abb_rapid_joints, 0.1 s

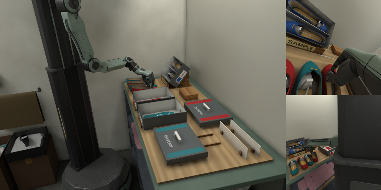R joints -89 6 79 -50 -68 80, 244 503 76, 22 10 -97, 90 35 24, 4, tips 20 40 149, 21 73 150, 8 53 90, -13 48 80. Torso joints 824. Base. Camera 1367 -787 767, -62 66 -41, 75 66 -7
MoveAbsJ [-88.6,6.2,78.5,-49.7,-68.4,79.9], vmax, fine, tool0;
g_MoveTo 4.3;
Set_thumb [19.8,39.5,148.6];
Set_index [21.3,73.0,150.2];
Set_middle [7.9,52.7,90.0];
Set_ring [-13.2,48.3,80.2];
Set_torso [823.7];
Set_base [0.0,0.0,0.0];

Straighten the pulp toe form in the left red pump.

g_MoveTo 0.0;
Set_thumb [18.8,44.5,148.6];
Set_index [21.3,68.0,150.2];
Set_middle [7.6,52.7,89.9];
Set_ring [-13.2,48.4,80.2];
Set_base [0.1,0.0,0.0];
